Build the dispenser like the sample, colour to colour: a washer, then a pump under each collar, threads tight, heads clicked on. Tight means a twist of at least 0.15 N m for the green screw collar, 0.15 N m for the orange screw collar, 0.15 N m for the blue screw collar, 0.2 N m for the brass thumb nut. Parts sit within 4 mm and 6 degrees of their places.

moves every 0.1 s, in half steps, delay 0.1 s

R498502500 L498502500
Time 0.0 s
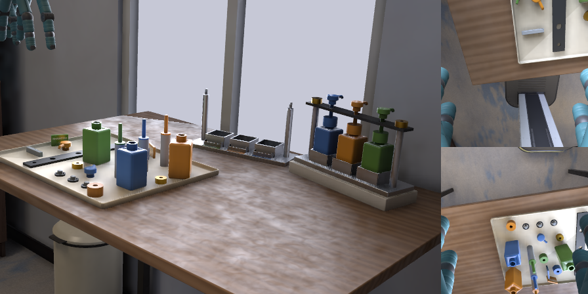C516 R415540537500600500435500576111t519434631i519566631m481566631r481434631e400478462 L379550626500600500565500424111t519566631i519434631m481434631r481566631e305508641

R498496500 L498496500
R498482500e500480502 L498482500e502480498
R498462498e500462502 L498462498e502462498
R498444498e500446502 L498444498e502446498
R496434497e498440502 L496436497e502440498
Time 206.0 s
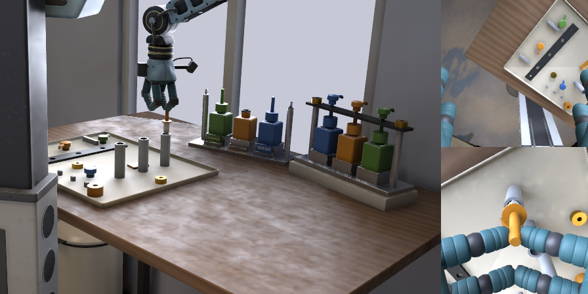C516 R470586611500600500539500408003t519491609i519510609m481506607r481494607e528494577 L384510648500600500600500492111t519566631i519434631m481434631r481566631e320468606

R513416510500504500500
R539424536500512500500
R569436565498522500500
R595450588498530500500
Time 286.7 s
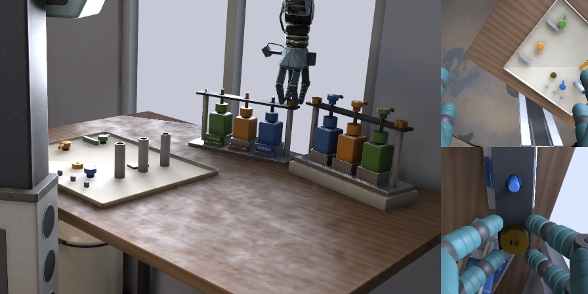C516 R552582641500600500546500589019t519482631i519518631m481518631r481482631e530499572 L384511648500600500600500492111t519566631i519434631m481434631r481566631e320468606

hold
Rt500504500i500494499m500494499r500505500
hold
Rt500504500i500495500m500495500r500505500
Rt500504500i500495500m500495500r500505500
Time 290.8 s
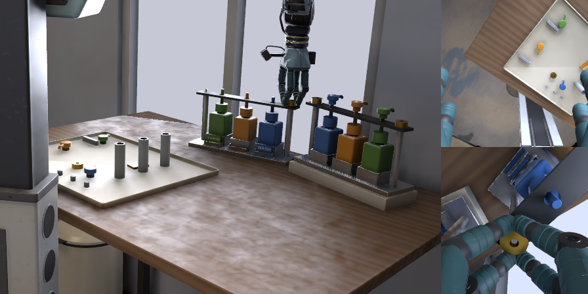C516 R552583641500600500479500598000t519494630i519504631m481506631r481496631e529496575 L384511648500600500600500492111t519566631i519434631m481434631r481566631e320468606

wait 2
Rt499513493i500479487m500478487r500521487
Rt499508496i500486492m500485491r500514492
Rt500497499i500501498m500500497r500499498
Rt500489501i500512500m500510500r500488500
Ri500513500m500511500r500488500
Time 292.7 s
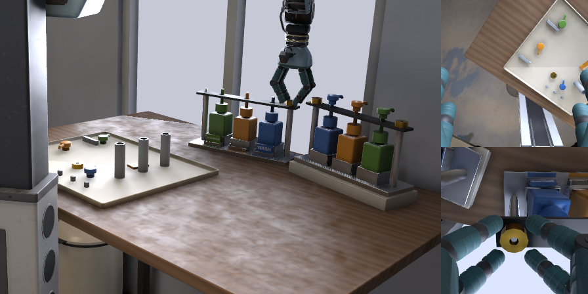C516 R551582641500600500403500525019t519482631i519518631m481518631r481483631e530496574 L384511648500600500600500492111t519566631i519434631m481434631r481566631e320468606

R496498497500342500500
R498500498500342500500
R498500498500342498500
R498500498502342500500e500500502
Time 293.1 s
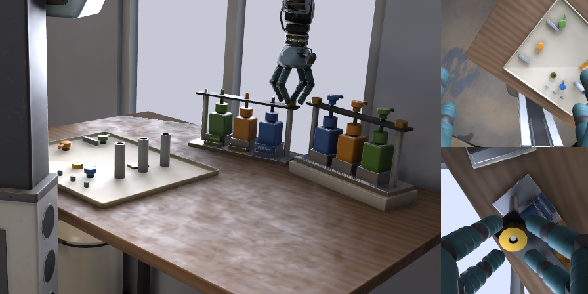C516 R551581641500600500418499443019t519482631i519518631m481518631r481483631e530497574 L384511648500600500600500492111t519566631i519434631m481434631r481566631e320468606

R496500497500342500500
R498500498500342500500
R498498500500342500500
R498500498500342500500
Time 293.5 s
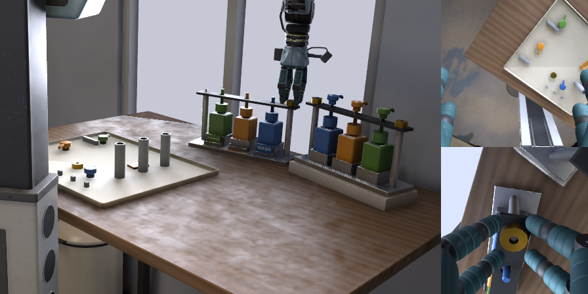C516 R551581641500600500491500400019t519482631i519518631m481518631r481483631e530497573 L384511648500600500600500492111t519566631i519434631m481434631r481566631e320469606

R496500497500342500500
R496500497500340500500
R496500497500340500500e498496502
R498500498502342500500
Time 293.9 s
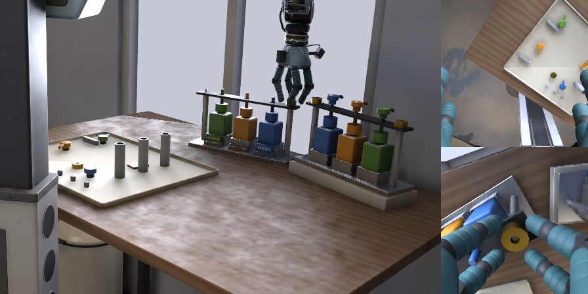C516 R551581641500600499577499436019t519482631i519518631m481518631r481483631e530498573 L384511648500600500600500492111t519566631i519434631m481434631r481566631e320469606

R498500498502342500500
R498502498500342500500
R498502498500342500500
R498504498500342500500
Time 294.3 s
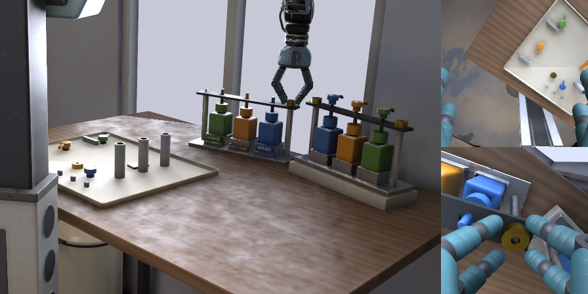C516 R551582641500600500600500507019t519482631i519518631m481518631r481483631e530498573 L384511648500600500600500492111t519566631i519434631m481434631r481566631e320468606

R498504498500342500500
R498506498500350500500
R498504498500390500500
R496502497500436500500
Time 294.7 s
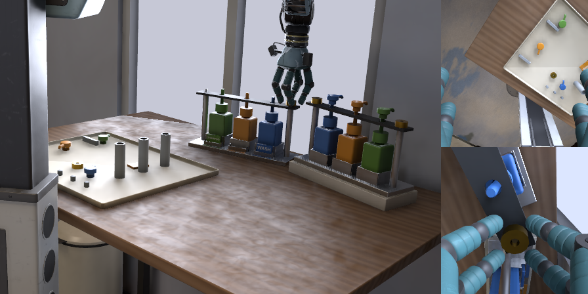C516 R551582641500600500556500583019t519482631i519518631m481518631r481483631e530499573 L384511648500600500600500492111t519566631i519434631m481434631r481566631e320468606

hold
hold
hold
R498500498
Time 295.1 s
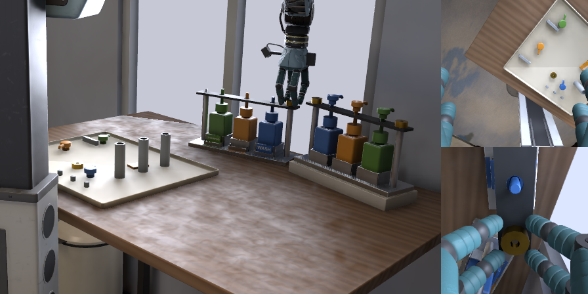C516 R551582641500600500546500589019t519482631i519518631m481518631r481483631e530499572 L384511648500600500600500492111t519566631i519434631m481434631r481566631e320468606

hold
Rt500505500i500495500m500496500r500505500
hold
Rt500505500m500496500
Rt500505500i500495500m500496500r500505500
Rt500505500i500495500m500496500r500505500
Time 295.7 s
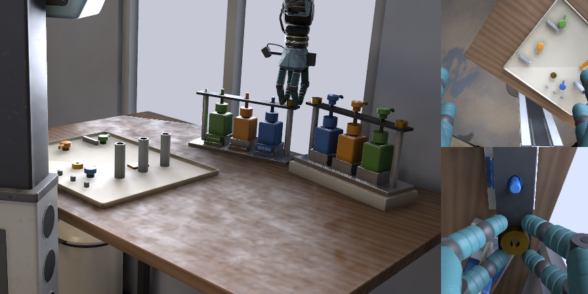C516 R551582641500600500546500589009t519488631i519513631m481514631r481487631e530499573 L384511648500600500600500492111t519566631i519434631m481434631r481566631e320468606

Rt500505500i500495500m500496500r500505500
Rt500505500i500495500m500496500r500505500
Rt500504500i500495500m500496500r500505500
R498500498500526500500t500503500i500496500m500496500
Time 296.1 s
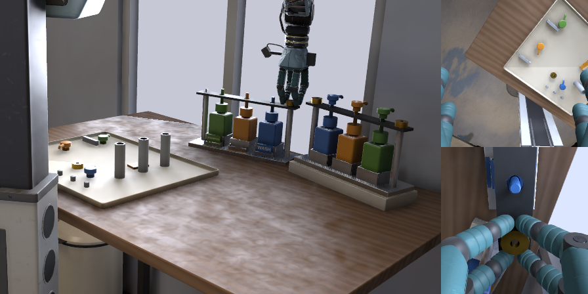C516 R551582641500600500546500589000t519493631i519508631m481509631r481492631e530499573 L384511648500600500600500492111t519566631i519434631m481434631r481566631e320468606

R498500498500572500500m500495500
R498500498500616500500t500504498i500494497m500496498r500505497e496492510
R498500498500642500500t500509496i500488494m500490495r500511495
R498500498500654500500t500513493i500482490m500484491r500517491
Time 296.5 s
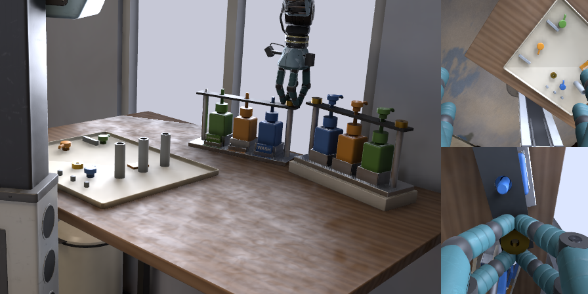C516 R551582641500600500576500565000t519494632i519506631m481508631r481494631e530499573 L384511648500600500600500492111t519566631i519434631m481434631r481566631e320468606

R498498498500658498500t500515492i500479488m500480489r500520489
R496500497500658498500t500516491i500478487m500479488r500521487
R496498497500658498500
R496498497500658500500i500478487
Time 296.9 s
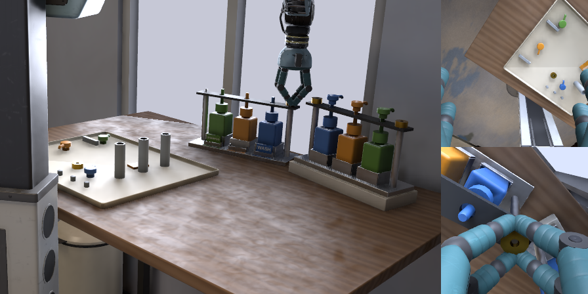C516 R551583641500600500599500486000t519495631i519506631m481507631r481496630e530498573 L384511648500600500600500492111t519566631i519434631m481434631r481566631e320468606

R498498498500658500500t499515492
R498500498500658500500r500520488
R496500497500658500500e496494510
R496498497500660498500
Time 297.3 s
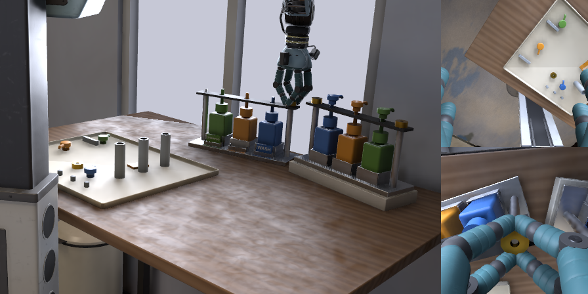C516 R552583641500600500554500416000t519495631i519506631m481507631r481496630e530498573 L384511648500600500600500492111t519566631i519434631m481434631r481566631e320468606

R496498497500660498500
R496498497500660498500
R496498497500658500500
R496498497500658500500
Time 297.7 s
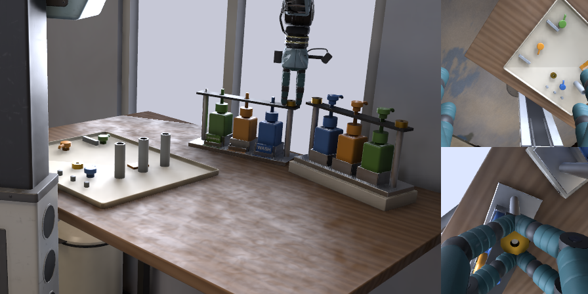C516 R552583641500600500470500405000t519495631i519506631m481507631r481496630e530497574 L384511648500600500600500492111t519566631i519434631m481434631r481566631e320469606

R496498497500658500500
R496498497500658500500e495490507
R496498497500658498500
R496498497500658498500
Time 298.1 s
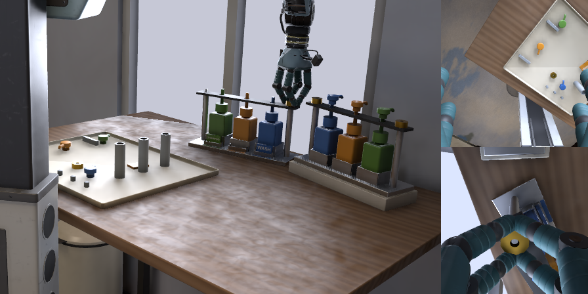C516 R552583641500600500408500461000t519495631i519506631m481507631r481496630e529496574 L384510648500600500600500492111t519566631i519434631m481434631r481566631e320468606

R496498497500658500500
R496498497500658500500
R496498497500660500500
R496498497500660500500
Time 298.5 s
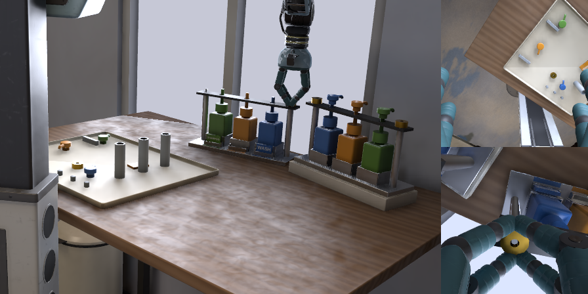C516 R552583641500600500410500544000t519495631i519506631m481507631r481496630e529496575 L384511648500600500600500492111t519566631i519434631m481434631r481566631e320468606

R496498497500660500500
R496498497500632498500
R496498497500586498500
hold
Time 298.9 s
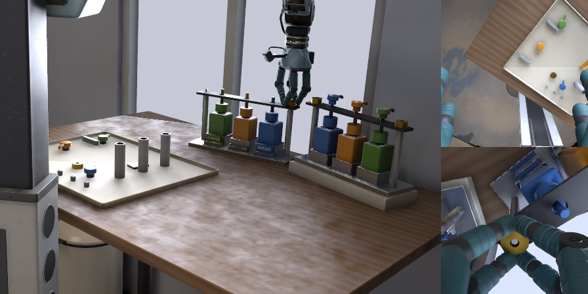C516 R552583641500600499475501597000t519495631i519506631m481507631r481496630e529496575 L384511648500600500600500492111t519566631i519434631m481434631r481566631e320468606

hold
hold
Rt500511495i500484492m500485493r500514493
Rm500486493
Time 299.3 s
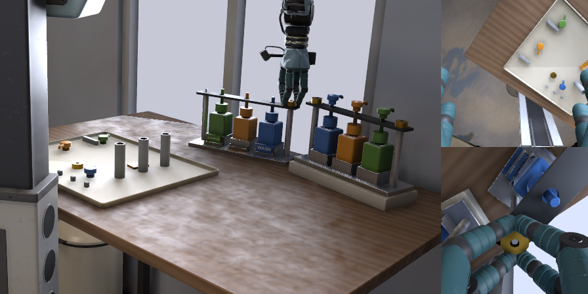C516 R552583641500600500481501598000t519495631i519506631m481507631r481496631e529496575 L384511648500600500600500492111t519566631i519434631m481434631r481566631e320468606

Rt500503497i500493495m500493496r500506496
Rt500489500i500508500m500508500r500490500
Rt499480500i500519500m500518500r500479500
Rt500481501i500520501m500518501r500478501
R498500498t500488500i500516500r500481500
Ri500507500r500492500
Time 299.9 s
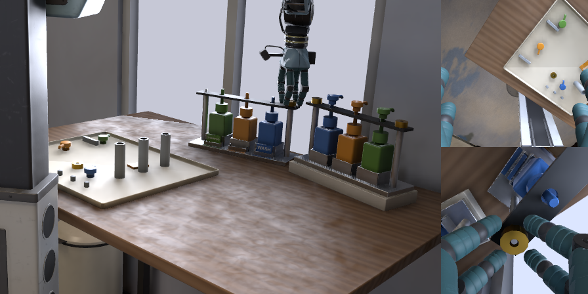C516 R551582641500600500481500598029t519476631i519522631m481522631r481478631e529495575 L384511648500600500600500492111t519566631i519434631m481434631r481566631e320468606

Rm500503500r500498500
R498498498500498500500
R498486498500486500500
R498474498500468500500
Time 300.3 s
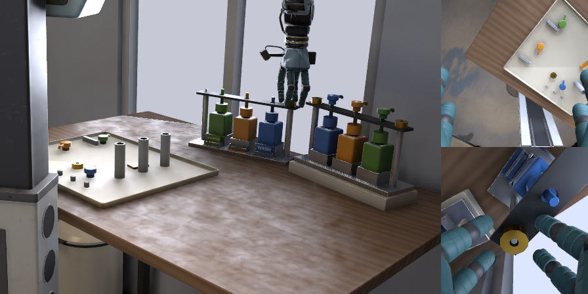C516 R552582641500600499480501598036t519474631i519526631m481526631r481473631e529495575 L384511648500600500600500492111t519566631i519434631m481434631r481566631e320468606

R499474496500430498500
R499482496498392498500e502490498
R501494494496364497500e498492502
R501498496494352497500
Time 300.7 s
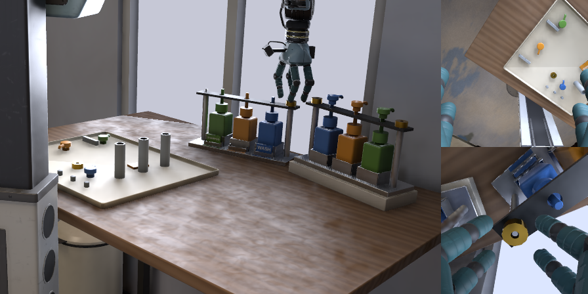C516 R552579641501600500444501583036t519474631i519526631m481527631r481473631e530494573 L384511648500600500600500492111t519566631i519434631m481434631r481566631e320468606

R500498498494348499500
R501500496494348499500
R501498496494348499500
R501500494492346499500
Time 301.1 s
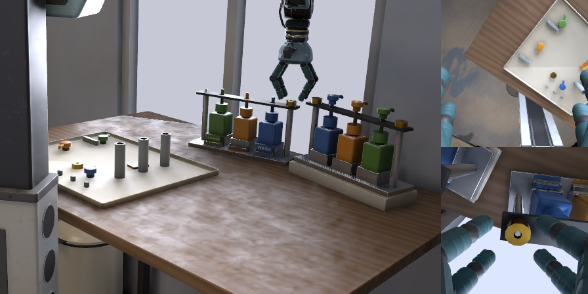C516 R552579641503600498401503516036t519474631i519526631m481527631r481473631e530494574 L384511648500600500600500492111t519566631i519434631m481434631r481566631e320468606

R501500496492346499500
R501500496490346500500
R500498498490346500500
R501498496490346500500
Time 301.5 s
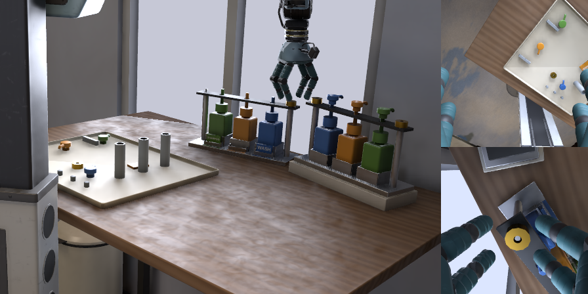C516 R553579640505600497423502437036t519474631i519526631m481527631r481473631e530495574 L384511648500600500600500492111t519566631i519434631m481434631r481566631e320468606

R501500496490346500500e499498504
R501500494488348502500
R503498496488348502500
R503498496485348504500
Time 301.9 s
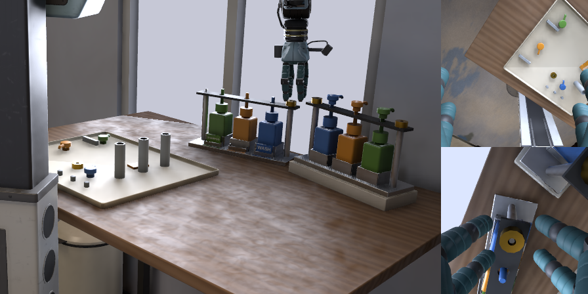C516 R553579640508600496506495400036t519474631i519526631m481527631r481473631e530495573 L384511648500600500600500492111t519566631i519434631m481434631r481566631e320468606

R503498496485346504500
R501500496485346504500
R501500496485348504500
R501500496483348503500e497496508
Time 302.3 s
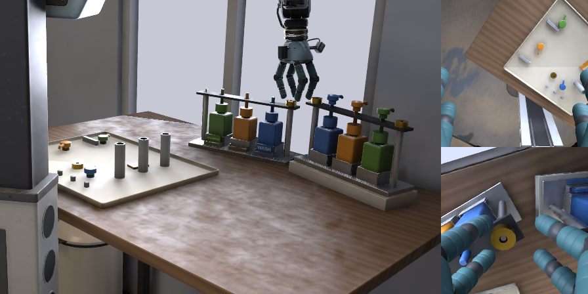C516 R554578640509599495571490430036t519474631i519526631m481527631r481473631e530496573 L384511648500600500600500492111t519566631i519434631m481434631r481566631e320468606

R501498496483348505500
R501498496481348505500
R501498496481348507500
R501500496481348507500
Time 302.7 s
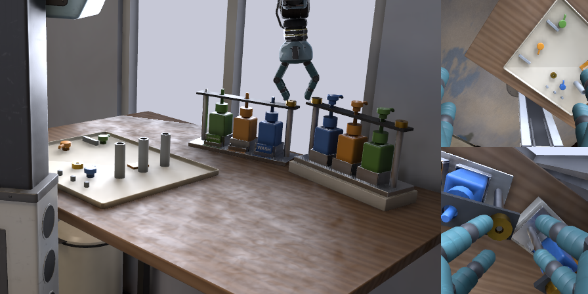C516 R555578639512599494599489507036t519474631i519526631m481527631r481473631e530495574 L384511648500600500600500492111t519566631i519434631m481434631r481566631e320468606

R501500496481352507500
R501504496481360505500
R501514496485394504500
R499524496489430502500
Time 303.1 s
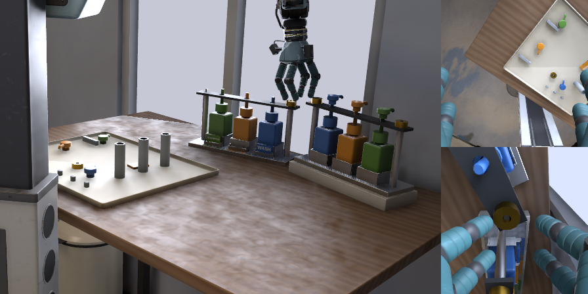C516 R555578639513599493565497576036t519474631i519526631m481527631r481473631e530496574 L384511648500600500600500492111t519566631i519434631m481434631r481566631e320468606

R498522498494464501500
hold
hold
hold
